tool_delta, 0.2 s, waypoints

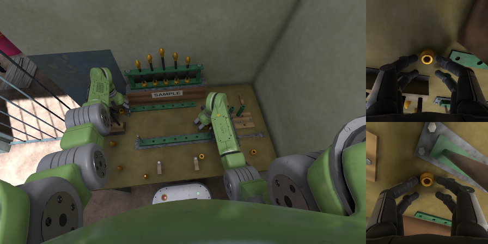R 111 816 385, -9 99 12, -82 0 -57, 36, tips 18 -25 147, 18 26 146, -18 26 146, -18 -26 146. L -338 816 447, 5 99 -15, 96 -1 28, 36, tips 18 25 147, 18 -26 147, -18 -26 147, -18 26 147. Base. Camera 839, 0 90 43, 100 0 0

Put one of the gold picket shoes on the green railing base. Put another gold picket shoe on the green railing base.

R501500508500500501484t500508500i500492500m500492500r500508500 L501500506500500499483t500492500i500508500m500508500r500492500 B500500500
